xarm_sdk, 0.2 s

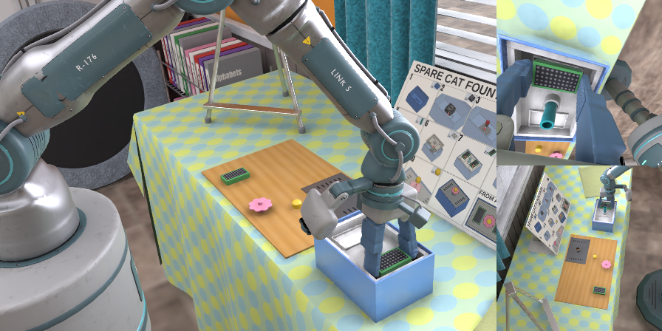R 530 -275 88, -13 1 -99, -99 4 13, 69. Camera 42 -838 726, 38 79 -49, 86 -49 -13
arm.set_servo_cartesian([529.9, -275.1, 88.3, 172.5, 0.2, -92.1])
arm.set_gripper_position(648)

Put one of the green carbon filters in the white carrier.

arm.set_servo_cartesian([529.3, -275.0, 89.5, 172.4, 0.4, -92.1])
arm.set_gripper_position(790)
